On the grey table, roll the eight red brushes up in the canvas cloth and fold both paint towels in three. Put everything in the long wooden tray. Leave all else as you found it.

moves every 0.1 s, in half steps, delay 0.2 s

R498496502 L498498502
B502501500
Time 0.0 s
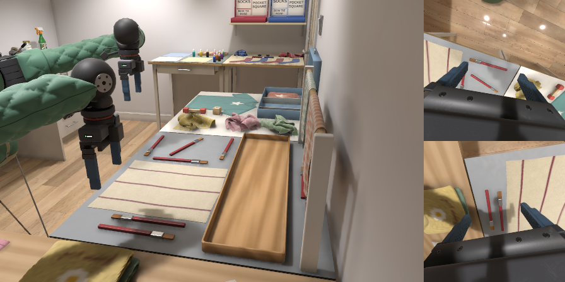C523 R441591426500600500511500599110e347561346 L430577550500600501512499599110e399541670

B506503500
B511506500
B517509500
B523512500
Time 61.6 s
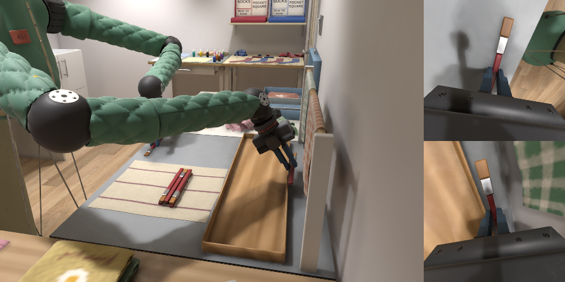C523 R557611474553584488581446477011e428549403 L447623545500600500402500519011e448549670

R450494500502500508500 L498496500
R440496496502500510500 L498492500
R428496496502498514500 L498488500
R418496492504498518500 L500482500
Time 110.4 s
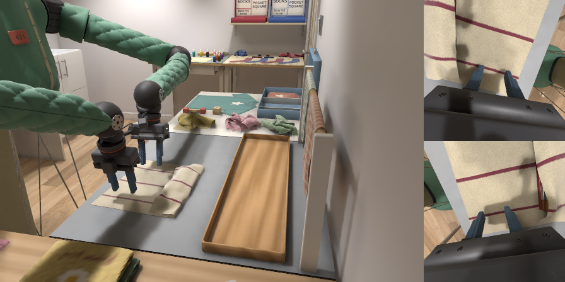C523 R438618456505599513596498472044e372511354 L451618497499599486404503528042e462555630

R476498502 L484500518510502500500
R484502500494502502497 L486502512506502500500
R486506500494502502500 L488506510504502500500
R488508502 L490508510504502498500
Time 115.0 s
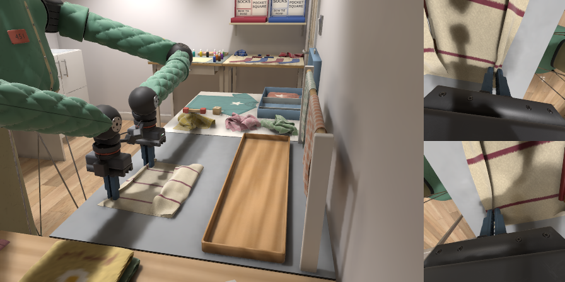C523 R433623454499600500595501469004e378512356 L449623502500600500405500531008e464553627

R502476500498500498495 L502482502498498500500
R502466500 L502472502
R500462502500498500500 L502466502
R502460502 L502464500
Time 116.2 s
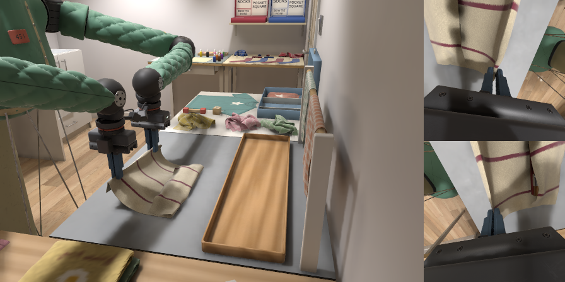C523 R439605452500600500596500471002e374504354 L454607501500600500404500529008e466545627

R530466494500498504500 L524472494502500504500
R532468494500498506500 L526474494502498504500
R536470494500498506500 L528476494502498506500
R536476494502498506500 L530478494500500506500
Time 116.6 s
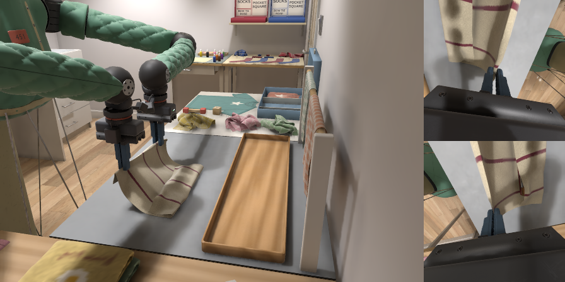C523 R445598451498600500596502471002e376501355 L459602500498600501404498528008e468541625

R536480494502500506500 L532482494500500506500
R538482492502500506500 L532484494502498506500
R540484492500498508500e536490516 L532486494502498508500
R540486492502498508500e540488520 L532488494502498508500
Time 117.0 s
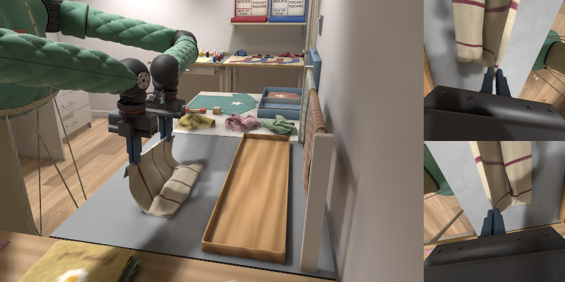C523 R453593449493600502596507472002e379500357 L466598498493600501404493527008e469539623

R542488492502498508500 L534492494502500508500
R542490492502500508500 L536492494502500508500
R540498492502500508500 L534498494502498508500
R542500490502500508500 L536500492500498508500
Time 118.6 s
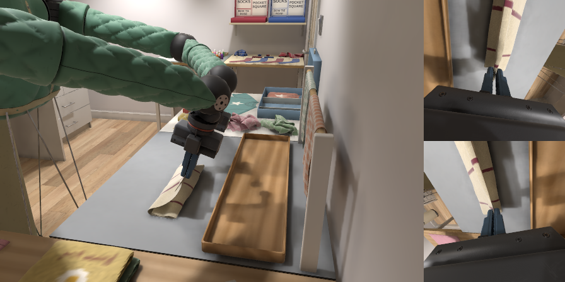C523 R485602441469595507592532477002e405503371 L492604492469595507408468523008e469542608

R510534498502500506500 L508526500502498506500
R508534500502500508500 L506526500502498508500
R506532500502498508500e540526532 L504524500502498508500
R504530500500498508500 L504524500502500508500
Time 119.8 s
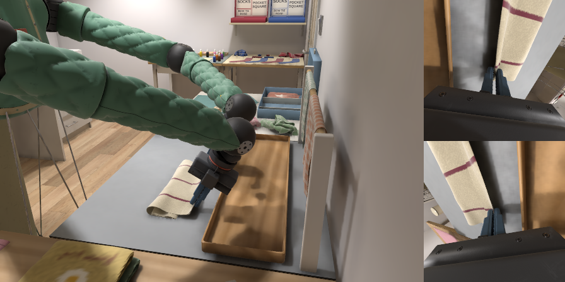C523 R488620440452587510585549481002e415514380 L495619491452587510415450519008e467550599

hold
hold
R498498502500500500512 L498498502500498500510
L498498502500500502506
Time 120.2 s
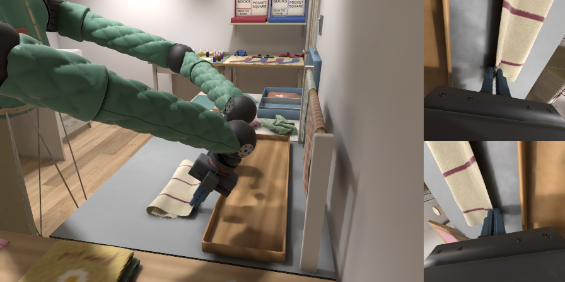C523 R488620440451587511585550481002e415514380 L494619491451587511415450519008e467550599

hold
L498496502500500500500
R498494502500500500507 L498496502500500498507
R496492502 L498494502
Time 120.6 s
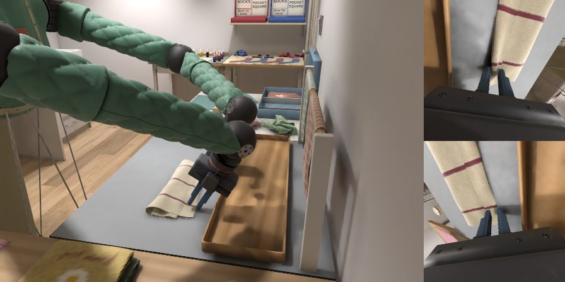C523 R488620440451587511584550481014e415514380 L495619491451586511416449519014e467551599

R496492502500500500503 L496492502500500500507
R496492502
R496492502 L496494502
R496492502 L496494502
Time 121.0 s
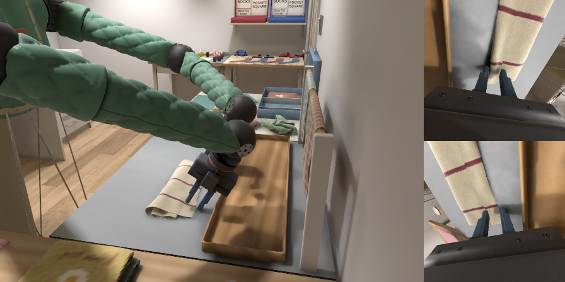C523 R488620440451587511584550481024e415514379 L494619491451587511415450519024e467550599

hold
hold
hold
hold
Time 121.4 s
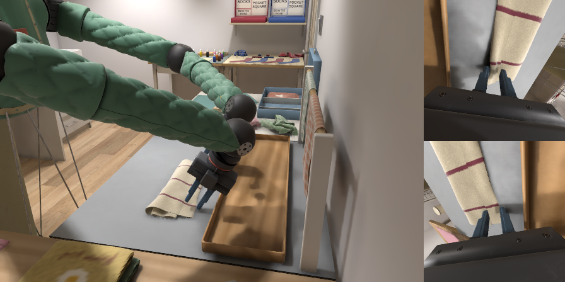C523 R488619440451587511584550481024e414514379 L494618491451586511416450518024e467550599

R502492502 L502490502
R506484500498500498500 L506484500
R510474500 L510474500498500498500
R512470498498500496500 L512470498498500496500
R510470498 L512468500498500494500
R506472500500500494504 L508472500498500494504
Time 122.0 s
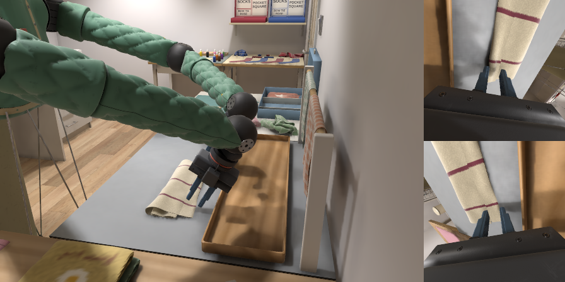C523 R490615440452587510585549480024e414512379 L496614491452587510415451519024e468548599

R498476504500500490500 L498478500496498492500
R486480506500502486511 L488484496494498488514
R474484512502504478500 L476488494488496482500
R464484514504504472510e458490466 L468488492484496476510
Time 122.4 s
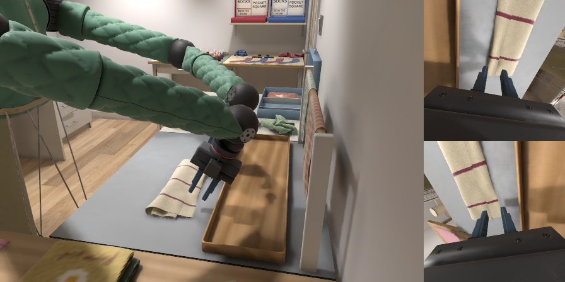C523 R490611440457590510588544480037e411509376 L497610490456590508413455519037e468545602

R458486518506504468500 L462488490482496474500
R458486520506504468507 L460490490480496474507
R460488520506504472500 L464490490480496478500
R466494518506502476504 L468496490482498480504
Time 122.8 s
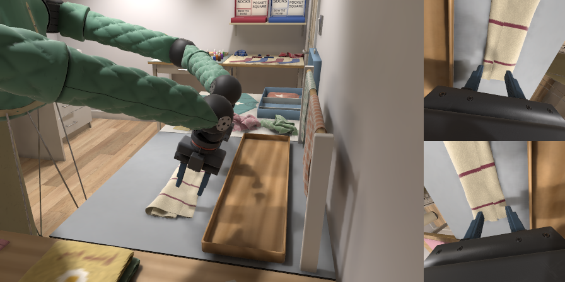C523 R483609443476596514594527479055e398506367 L491609488472596497406473521055e468546612

R470500516506500480500 L472500492486498484500
R474502514506500482503 L474502494488498488503
R476504514506502484500 L478506494490498490500
R478506514506502486500 L478506496490500490500
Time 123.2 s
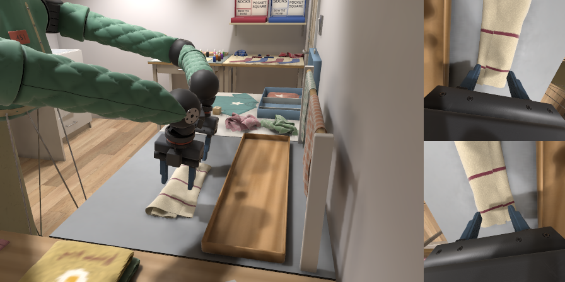C523 R477609446493598518597511479062e388507361 L484608486485598486403489521062e467548618

R478508512504500488500 L478508496490500490500
R480508512504500490500 L480506496490500492500
R486506510504500492500 L484506498494500494500
R490504506502500496503 L490504500496500496503
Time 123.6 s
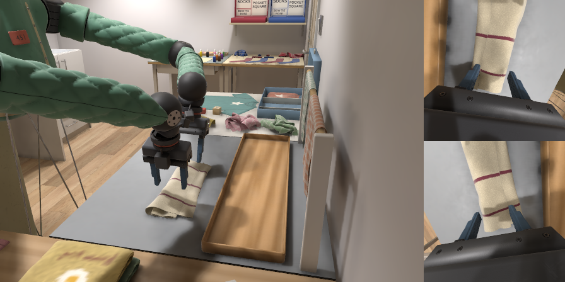C523 R472611448503597522598502478062e383509358 L480611484493597478402498521062e465551622

R494500504500500498500
L498498502
hold
hold
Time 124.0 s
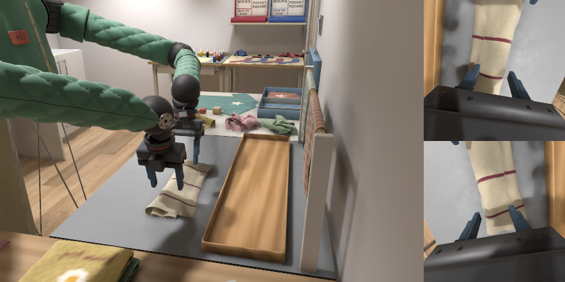C523 R471612449505597523598500478065e381510357 L479612484495597476402500521065e465552622

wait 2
R498500502 L498502502
R498506502500500498500 L498506502500500498500
R498512502500500496500 L498512502498500496500
R498516502498500496500e516506508 L498516502498500496500
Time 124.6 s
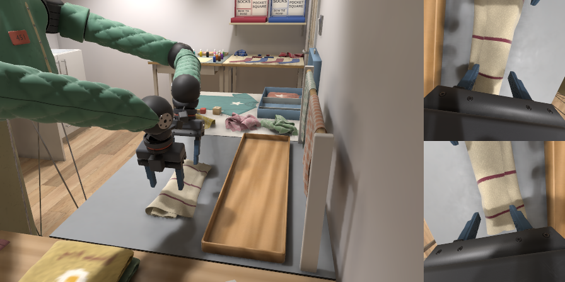C523 R471612449505597523598500478065e381510357 L479612484495597476402500521065e465552622

R498520502498500494500e516504508 L498522502498500494500
R498522502e510510504 L498522502498500494500
R496524500500500494500e510516506 L498524502500500494500
R498520500 L498520502500500496500
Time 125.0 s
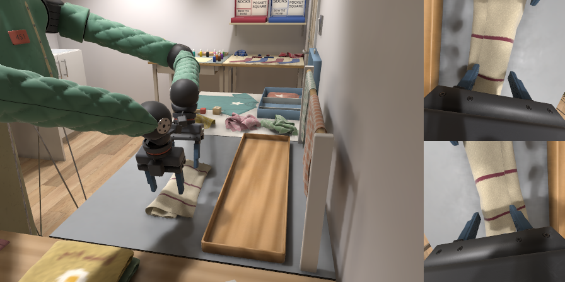C523 R471616449509597523598496478065e382511358 L479616484498597475402504521065e464554623

R498512502498500496500 L498512500498500496500
R498508502 L498508502
hold
R498500502500500498500
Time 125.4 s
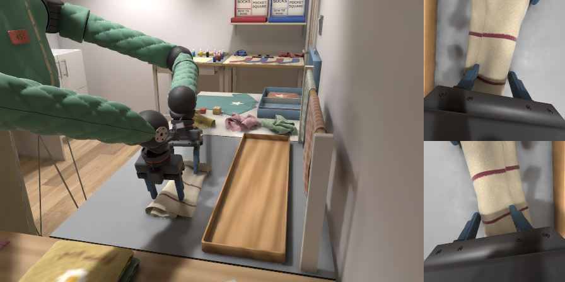C523 R471620449511597522597494478065e382512358 L479620484501597475402506521065e463556623

hold
R498498502
L498498502
R498498502500500502495 L498498502500500500495
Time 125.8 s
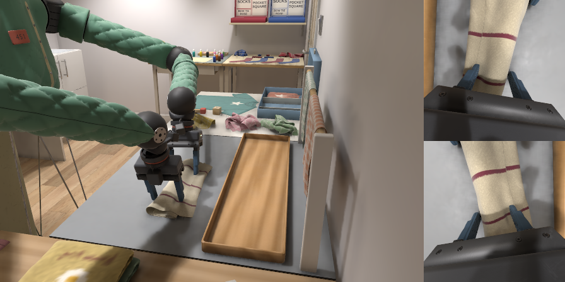C523 R471621449512597522597492478065e382513358 L479621484501597475403507521065e463556623

hold
hold
L496498502
R496498502500500500495 L496498502500500500495
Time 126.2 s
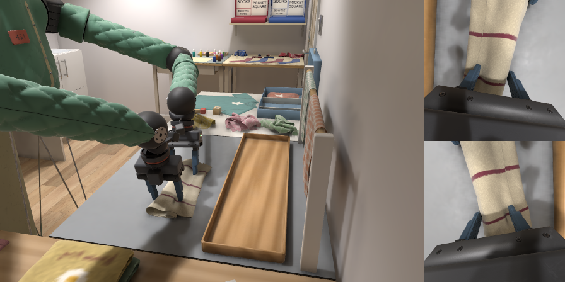C523 R471621449512597522597493478060e382512358 L479621484501597475403507521060e463556623

hold
R496500504500500500497 L498498502500500500497
hold
R498500502500500502495 L498500502500500500495
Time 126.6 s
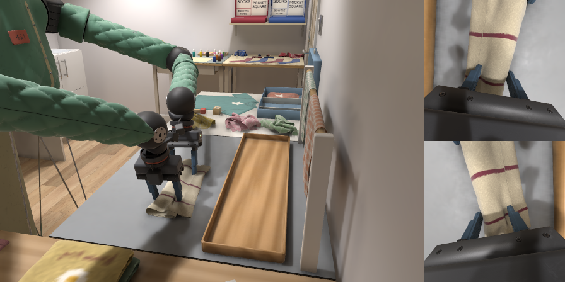C523 R471621449512597522597492478053e382513358 L478621484502597475403507521053e463556623

hold
R498500502500500500497 L498498502500500500497
hold
R498500502500500500495 L498498502500500500495
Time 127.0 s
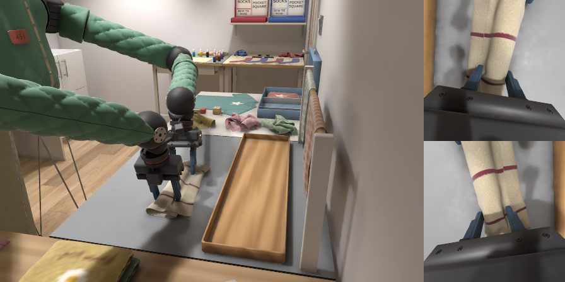C523 R471621449512597522597493478047e382513358 L478621484502597475403507521048e463556623

hold
L500500502500500500504
hold
R498500502500500502495
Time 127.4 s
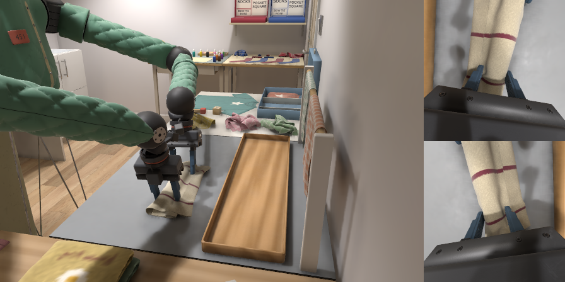C523 R471621449512597522597492478045e381513358 L478621484502597475403507521047e463556623

L498500502
R498500502498500500504
hold
hold
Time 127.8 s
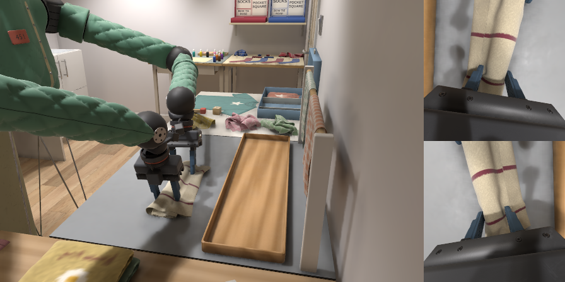C523 R471620449513597522597492478043e382513358 L478621484502597475403507521045e463556623

R498500502500500502504 L498500502500500500504
hold
L498500502
L498500502500500500504
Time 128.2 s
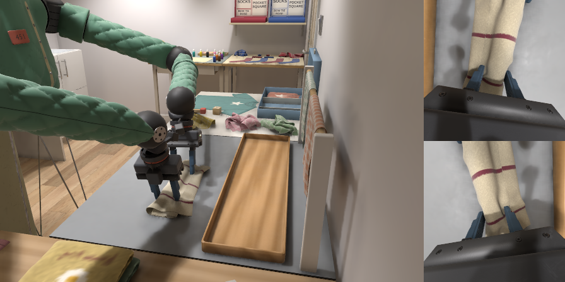C523 R471620449512597522597493478043e382513358 L478621484502597475403507521042e463556623

hold
R496500502500500500500
hold
hold
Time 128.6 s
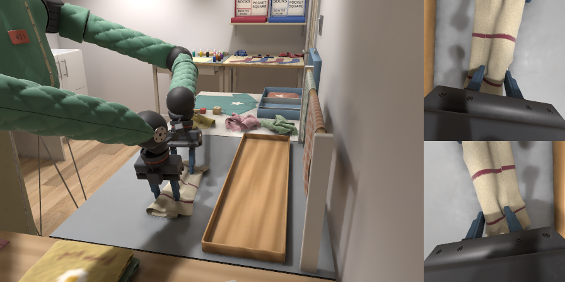C523 R471620449512597522597493478043e382513358 L478621484502597475403507521042e463556623

R498500502
hold
hold
hold
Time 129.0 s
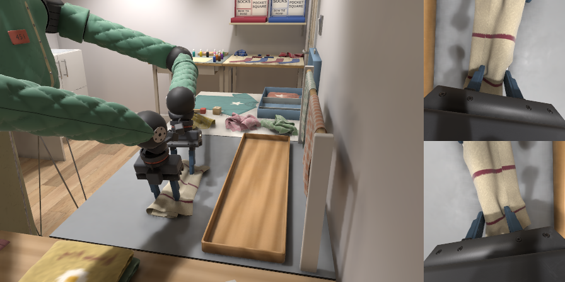C523 R471620449512597522597493479043e382513358 L478621484502597475403507521042e463556623

hold
hold
hold
hold
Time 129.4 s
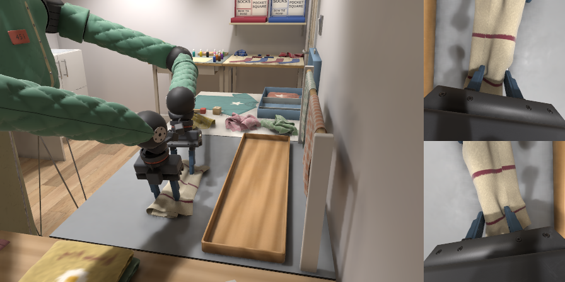C523 R471620449512597522597493479043e382513358 L478621484502597475403507521042e463556623

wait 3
R498498502 L498498502
R498496502 L500494502
R500492502 L500490502
R502486502 L502486500
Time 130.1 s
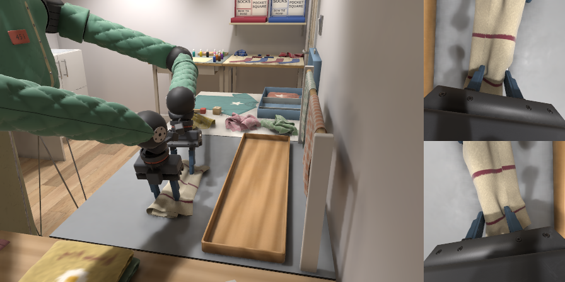C523 R471620449512597522597493478043e382513358 L479620484501597475403507521042e463556623

R502482502 L502482500
R502478502 L500478500
R500478502 L500478502
R502480502 L500480500
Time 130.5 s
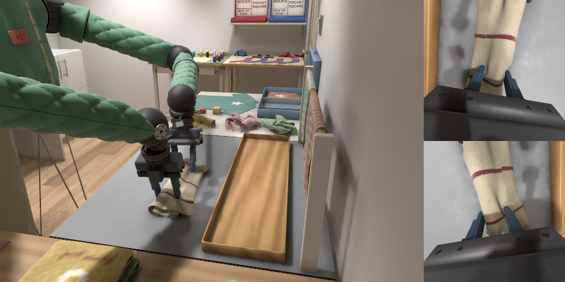C523 R471618449512597522597493478042e381512357 L479618484502597475403507521042e464554623

R502482502 L502482500
R502484502 L502484500
R500486502 L500486502
R500490502 L498490502
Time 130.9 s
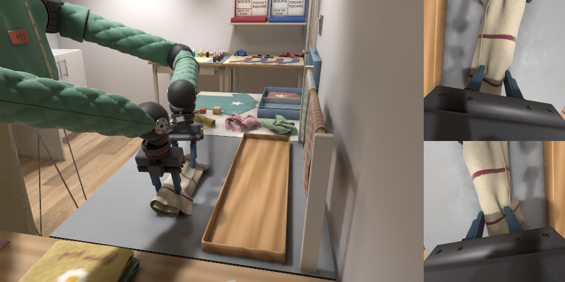C523 R472615449512597522597493478042e381511357 L480615484502597475403507521042e464553623

hold
hold
hold
hold
